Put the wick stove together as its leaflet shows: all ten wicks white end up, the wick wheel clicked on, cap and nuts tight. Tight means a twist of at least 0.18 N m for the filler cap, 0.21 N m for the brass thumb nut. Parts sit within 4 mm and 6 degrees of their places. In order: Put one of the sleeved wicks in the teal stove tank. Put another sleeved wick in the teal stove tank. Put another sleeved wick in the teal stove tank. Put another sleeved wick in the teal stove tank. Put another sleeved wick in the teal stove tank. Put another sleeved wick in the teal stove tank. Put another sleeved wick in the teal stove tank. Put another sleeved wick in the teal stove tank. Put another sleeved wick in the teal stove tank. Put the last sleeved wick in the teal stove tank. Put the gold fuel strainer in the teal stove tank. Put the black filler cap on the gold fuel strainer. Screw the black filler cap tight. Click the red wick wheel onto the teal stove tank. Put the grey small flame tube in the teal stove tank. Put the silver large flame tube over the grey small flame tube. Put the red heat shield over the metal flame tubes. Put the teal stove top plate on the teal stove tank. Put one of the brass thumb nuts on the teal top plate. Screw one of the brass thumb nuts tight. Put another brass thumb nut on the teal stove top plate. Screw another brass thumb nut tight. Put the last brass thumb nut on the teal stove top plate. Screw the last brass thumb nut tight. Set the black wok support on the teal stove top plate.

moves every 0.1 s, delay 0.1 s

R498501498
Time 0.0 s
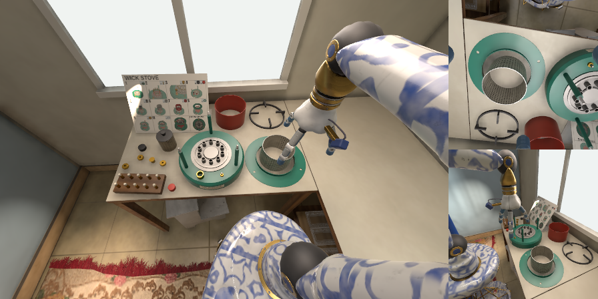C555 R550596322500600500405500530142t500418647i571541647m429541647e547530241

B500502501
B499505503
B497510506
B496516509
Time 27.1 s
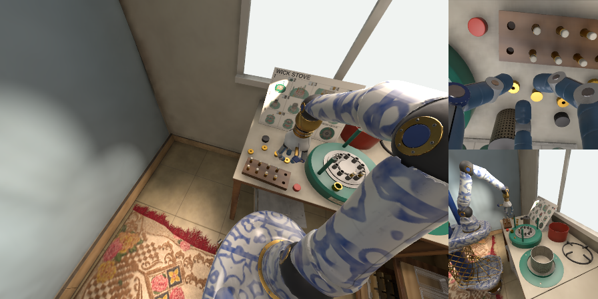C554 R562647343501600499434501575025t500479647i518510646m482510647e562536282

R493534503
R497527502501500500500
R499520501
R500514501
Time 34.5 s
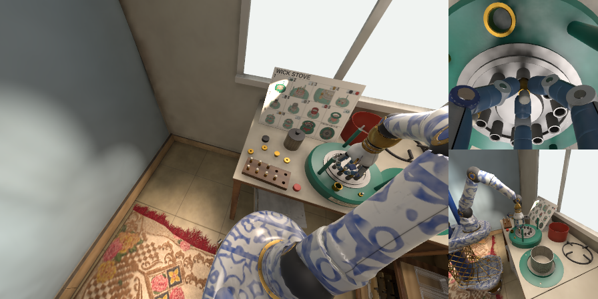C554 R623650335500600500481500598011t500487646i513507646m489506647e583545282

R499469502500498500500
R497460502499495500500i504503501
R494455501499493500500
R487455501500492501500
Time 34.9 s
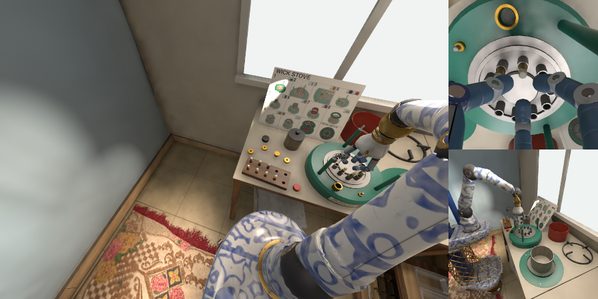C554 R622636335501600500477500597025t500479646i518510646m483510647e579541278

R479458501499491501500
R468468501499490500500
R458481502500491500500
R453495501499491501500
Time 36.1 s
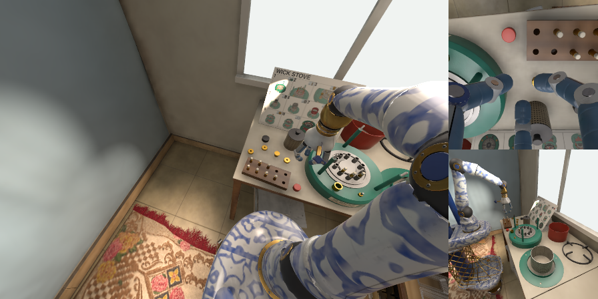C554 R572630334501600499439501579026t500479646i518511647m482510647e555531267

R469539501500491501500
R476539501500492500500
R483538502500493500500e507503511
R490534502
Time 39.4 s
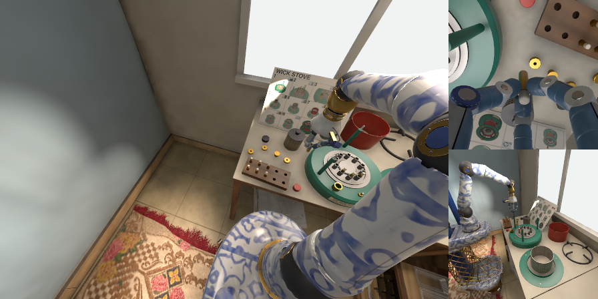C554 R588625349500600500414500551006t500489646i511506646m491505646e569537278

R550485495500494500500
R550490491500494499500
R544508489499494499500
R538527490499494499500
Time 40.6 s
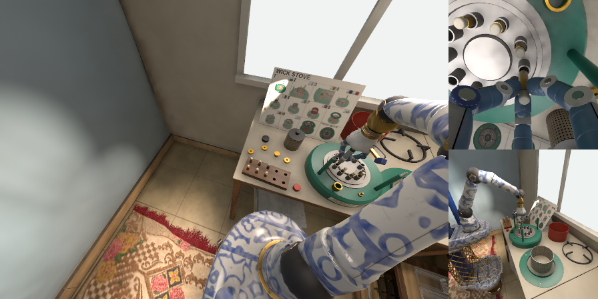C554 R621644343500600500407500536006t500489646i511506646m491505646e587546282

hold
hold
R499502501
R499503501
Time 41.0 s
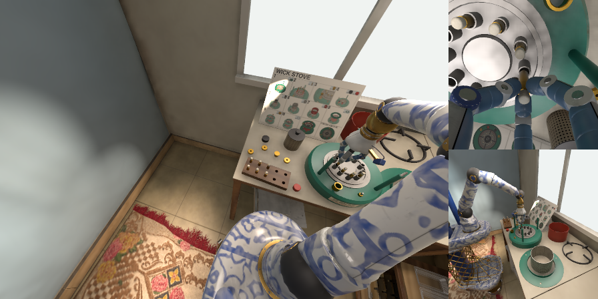C554 R621644343500600500407500536006t500489646i511506646m491505646e587546281

R499504501
R499505501
R500506502
R500506502
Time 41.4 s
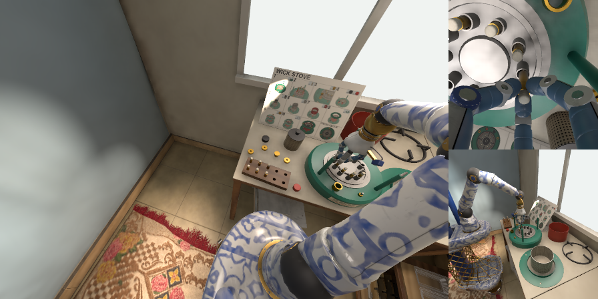C554 R620645343500600500407500536006t500489646i511506646m491505646e588547282

R500506502
R500506501
R500506501
R500506501
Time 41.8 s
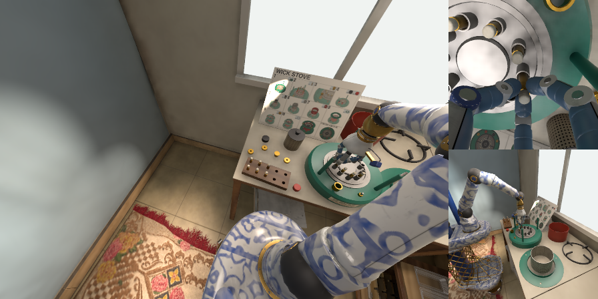C554 R620647343500600500407500536006t500489646i511506646m491505646e588547282

R500506501
R500506502
R500506502
R500506501
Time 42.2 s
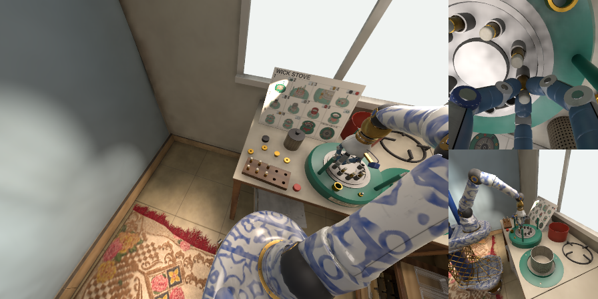C554 R620650343500600500407500536006t500489646i511506646m491505646e589548283

R500506501
R500506502
R500505502
hold
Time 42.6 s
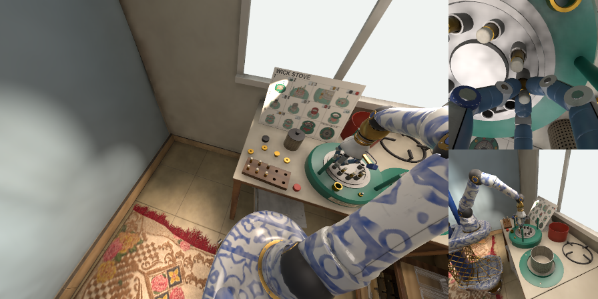C554 R620651343500600500407500537006t500489646i511505646m491505646e589549284

hold
Rt500505497i493496496m507497496
R500501501t500501500i499500500m501500500
Rt500499500i501500500m499500500
R500500502t500498500i501501500m499501500
R500495502t500498500i502501500m498501500
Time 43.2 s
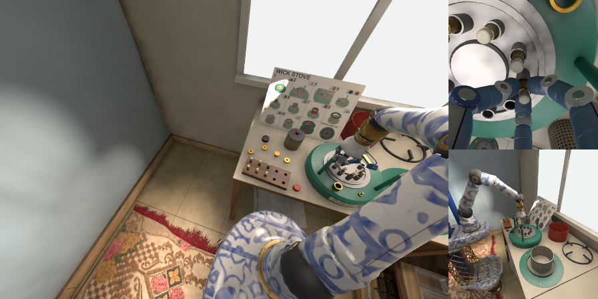C554 R620651343500600500407500537009t500487647i512506647m489506647e589548283

R500487502t500497500i502501500
R499477501t500493500i506504500m493504500
R499468501500501500500i505503500
R497460501500503500500t500495500
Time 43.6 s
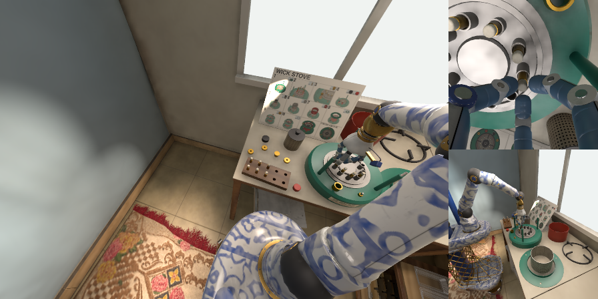C554 R620645343500600500407500536015t500484646i515508647m487507647e587546282

R493454502500504500500
R486454503500505500500i500501500
R478458504500506500500
R466469504499506500500
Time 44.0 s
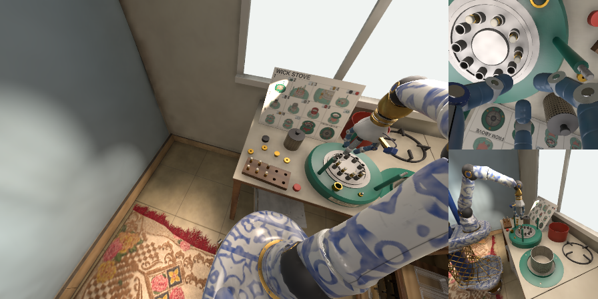C554 R617625343501600501409500542025t500479646i518510647m482510647e579540277

R456482505499505501500
R452496506500505501500
R451508505500505501500
R452516505499505500500
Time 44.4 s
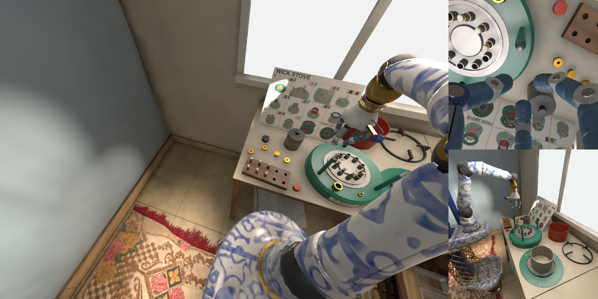C554 R596616345501600501414500550025t500479647i518511647m482510647e566535273

R453521506499505500500
R455524505500505501500
R456526505500505501500
R457529505500505501500
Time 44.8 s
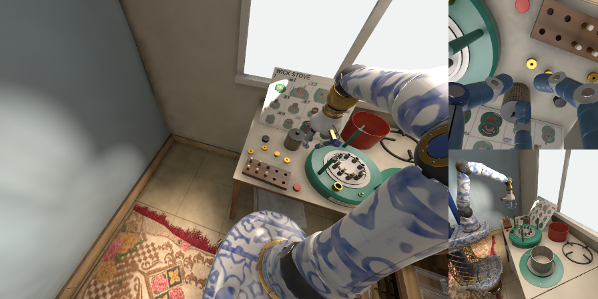C554 R575625346501600500418501557025t500479647i518511647m482510647e562534275

R460532505500505501500
R464536504500505500500
R468539504501505500500
R474539504501505501500
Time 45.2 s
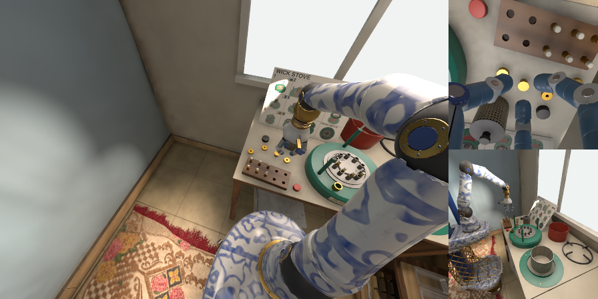C554 R558640347501600499423501563025t500479647i518511647m482510647e561536282

R482538503500504501500
R490534503
R495528502501501500500
R498520501
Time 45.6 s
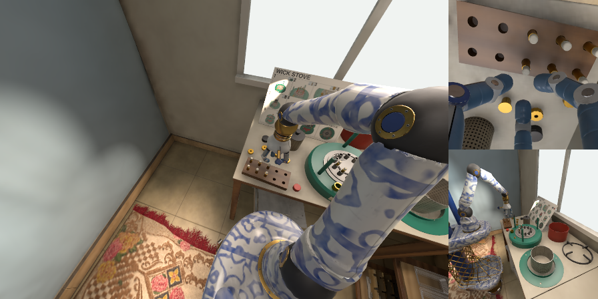C554 R551654347501600499426501567025t500479647i518511647m482510647e562540290

R499513501
R500507501
hold
hold
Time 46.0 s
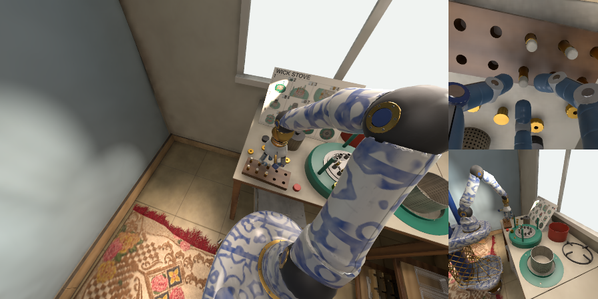C554 R550660347501600500426500568025t500479647i518511647m482510647e563542293

R500510502t500503500i497498500m503498500
R500518503500500501500t500505500i495497500m505497500
R499517503
R500513501t500505500i495497500m505497500
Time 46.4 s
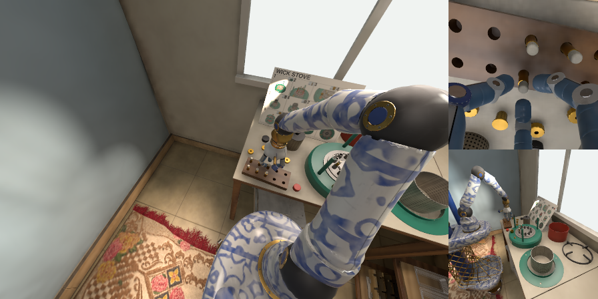C554 R550664348500600500426500567021t500481647i516509647m484509647e564544296

R500508501t500505500i495497500m505497500
Rt500505500i495497500m505497500
Rt500505500i495497500m505497500
R499500501t500502499i496498498m504498498
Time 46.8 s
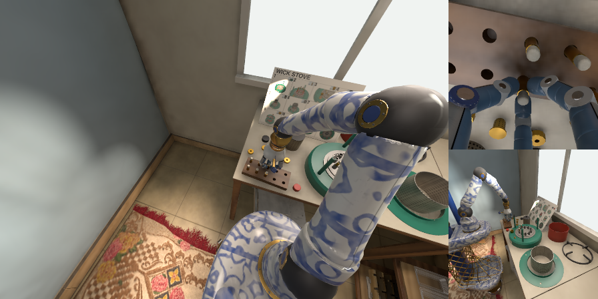C554 R550667348500600500426500567010t500487647i511507647m489506647e564545298

R500494501t500506496i491495494m509495494
R501487502t500509494i486492490m514492490
R508481506t500511494i486492491m514492491
R518478510499500500500t500510495e505490479
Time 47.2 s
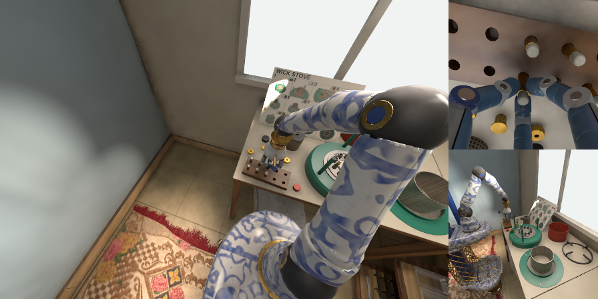C554 R551662348500600500426500567007t500488646i510506646m490505646e564543294

R531480515m513493492e511494483
R541484520
R546487522
R548488520
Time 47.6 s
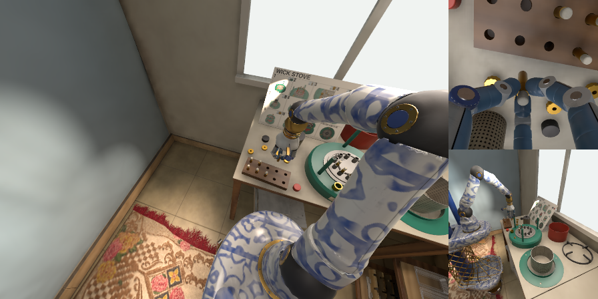C554 R563654354500600500426500567006t500488646i510506646m490505646e569543292

R549488515
R549488510
R549487504
R551488498
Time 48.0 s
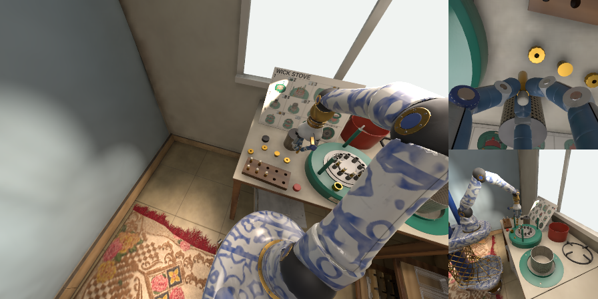C554 R585648360499600500426500567006t500488646i510506646m490505646e578547293

R550488492
R548489488
R544491486
R539495487
